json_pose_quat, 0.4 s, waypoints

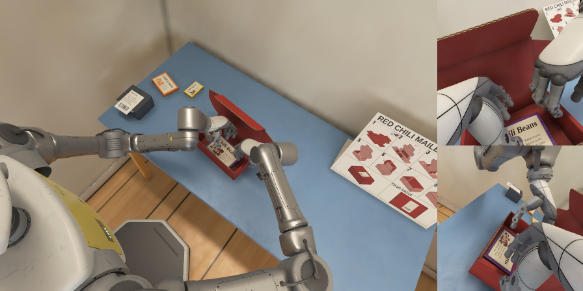R 621 -114 917, 0 0 -100, 0 100 0, 32, tips 15 26 134, 24 75 135, 6 75 135, -12 75 132. L 631 -2 921, 0 -31 -95, -100 -1 0, 46, tips 13 -17 134, 25 -90 136, 6 -68 135, -11 -78 132. Base. Camera 246 -297 1828, 34 29 -89, 70 -71 3
{"right": {"position": [0.621, -0.114, 0.917], "rotation": [0.001, -0.002, 1.000, 0.000], "gripper": 0.032, "thumb": [0.015, 0.026, 0.134], "index": [0.024, 0.075, 0.135], "middle": [0.006, 0.075, 0.135], "ring": [-0.012, 0.075, 0.132]}, "left": {"position": [0.631, -0.002, 0.921], "rotation": [0.109, 0.701, -0.696, 0.110], "gripper": 0.046, "thumb": [0.013, -0.017, 0.134], "index": [0.025, -0.090, 0.136], "middle": [0.006, -0.068, 0.135], "ring": [-0.011, -0.078, 0.132]}, "base": [0.000, 0.000, 0.000]}

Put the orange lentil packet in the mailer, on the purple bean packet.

{"right": {"gripper": 0.033, "thumb": [0.014, 0.026, 0.134], "index": [0.025, 0.076, 0.136], "middle": [0.006, 0.075, 0.136]}, "left": {"position": [0.631, -0.002, 0.922], "rotation": [0.108, 0.702, -0.695, 0.110], "gripper": 0.033, "thumb": [0.014, -0.024, 0.134], "index": [0.025, -0.082, 0.136], "middle": [0.006, -0.060, 0.135], "ring": [-0.011, -0.068, 0.132]}}
